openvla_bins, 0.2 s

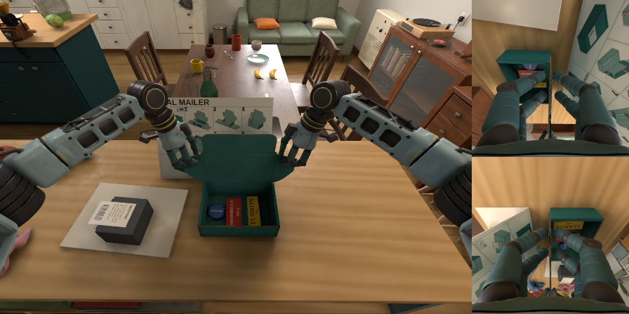R 154 7 641, -27 66 71, 1 73 -68, 7, tips 19 -10 131, 19 13 131, -19 13 131, -19 -11 131. L -138 7 641, 27 65 71, -2 -74 68, 9, tips 18 10 132, 19 -15 131, -19 -13 131, -19 15 131. Base. Head 0 47. Camera 671, 0 -68 -73

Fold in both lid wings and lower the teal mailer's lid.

128 128 128 128 128 128 0 128 131 128 128 126 128 128 126 128 128 131 128 128 128 129 128 128 128 1 128 126 128 128 130 128 128 130 128 128 126 128 128 128 128 128 128
